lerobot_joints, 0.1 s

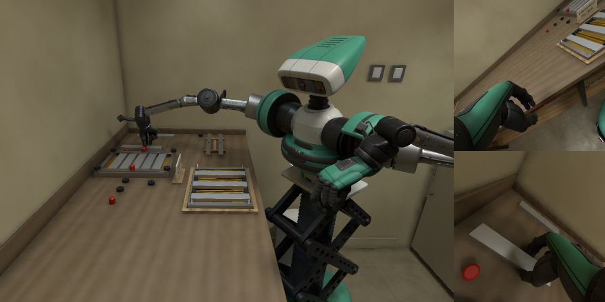R joints -66 131 21 32 109 -75 100, 471 -720 18, 0 1 -100, -54 -84 -1, 33, tips 15 22 125, 24 70 126, 6 70 126, -10 40 66, -22 40 59. L joints 96 115 -60 140 113 -70 0, 327 310 195, -1 0 -100, -88 48 1, 16, tips 15 -31 125, 23 -61 126, 7 -62 126, -10 -40 66, -21 -39 59. Torso joints 212. Base. Camera 847 685 573, -48 -79 -38, -86 51 3
{"right_j1.pos": -66.4, "right_j2.pos": 130.6, "right_j3.pos": 20.9, "right_j4.pos": 31.6, "right_j5.pos": 108.9, "right_j6.pos": -75.5, "right_j7.pos": 99.8, "right_grip.pos": 35, "right_thumb_x.pos": 14.8, "right_thumb_y.pos": 21.9, "right_thumb_z.pos": 125.0, "right_index_x.pos": 23.6, "right_index_y.pos": 70.4, "right_index_z.pos": 125.8, "right_middle_x.pos": 5.8, "right_middle_y.pos": 70.3, "right_middle_z.pos": 125.6, "right_ring_x.pos": -9.9, "right_ring_y.pos": 40.4, "right_ring_z.pos": 65.8, "right_little_x.pos": -21.6, "right_little_y.pos": 39.6, "right_little_z.pos": 59.1, "left_j1.pos": 96.0, "left_j2.pos": 115.1, "left_j3.pos": -59.6, "left_j4.pos": 139.8, "left_j5.pos": 112.8, "left_j6.pos": -69.7, "left_j7.pos": -0.2, "left_grip.pos": 16, "left_thumb_x.pos": 15.5, "left_thumb_y.pos": -31.2, "left_thumb_z.pos": 124.8, "left_index_x.pos": 23.3, "left_index_y.pos": -61.5, "left_index_z.pos": 125.7, "left_middle_x.pos": 6.7, "left_middle_y.pos": -62.0, "left_middle_z.pos": 125.6, "left_ring_x.pos": -10.0, "left_ring_y.pos": -40.1, "left_ring_z.pos": 65.8, "left_little_x.pos": -21.5, "left_little_y.pos": -39.2, "left_little_z.pos": 59.1, "t1.pos": 212.2, "forward.pos": 0.0, "left.pos": 0.0, "turn_left.pos": 0.0}

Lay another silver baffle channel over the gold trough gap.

{"right_j1.pos": -65.8, "right_j2.pos": 130.5, "right_j3.pos": 20.8, "right_j4.pos": 31.8, "right_j5.pos": 108.7, "right_j6.pos": -75.7, "right_j7.pos": 99.7, "right_grip.pos": 19, "right_thumb_x.pos": 15.8, "right_thumb_y.pos": 31.9, "right_thumb_z.pos": 123.0, "right_index_x.pos": 23.6, "right_index_y.pos": 66.4, "right_index_z.pos": 124.8, "right_middle_x.pos": 5.8, "right_middle_y.pos": 67.3, "right_middle_z.pos": 124.6, "right_ring_x.pos": -9.9, "right_ring_y.pos": 40.4, "right_ring_z.pos": 63.8, "right_little_x.pos": -20.5, "right_little_y.pos": 39.6, "right_little_z.pos": 57.1, "left_j1.pos": 96.0, "left_j2.pos": 115.1, "left_j3.pos": -59.6, "left_j4.pos": 139.8, "left_j5.pos": 112.9, "left_j6.pos": -69.6, "left_j7.pos": -0.2, "left_grip.pos": 16, "left_thumb_x.pos": 15.3, "left_thumb_y.pos": -31.4, "left_thumb_z.pos": 125.0, "left_index_x.pos": 23.3, "left_index_y.pos": -61.5, "left_index_z.pos": 125.7, "left_middle_x.pos": 6.7, "left_middle_y.pos": -62.0, "left_middle_z.pos": 125.7, "left_ring_x.pos": -10.0, "left_ring_y.pos": -40.0, "left_ring_z.pos": 65.9, "left_little_x.pos": -21.2, "left_little_y.pos": -39.2, "left_little_z.pos": 58.5, "t1.pos": 212.3, "forward.pos": 0.0, "left.pos": -0.1, "turn_left.pos": 0.0}
